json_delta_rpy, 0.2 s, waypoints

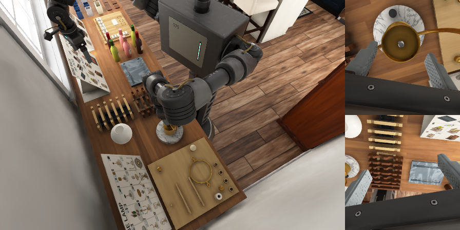R 483 -345 465, 0 0 -100, 0 -100 0, 110. L 350 83 215, -13 16 -98, 76 65 0, 79. Base. Camera 678 430 1079, -36 -33 -87, -69 72 0

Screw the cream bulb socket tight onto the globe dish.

{"right": {"position": {"x": -0.3, "y": -0.1, "z": 0.0}}, "left": {"position": {"x": 25.1, "y": 22.6, "z": 24.9}, "rotation": {"roll": -0.9, "pitch": -0.5, "yaw": 1.0}, "grip": 0.40}}
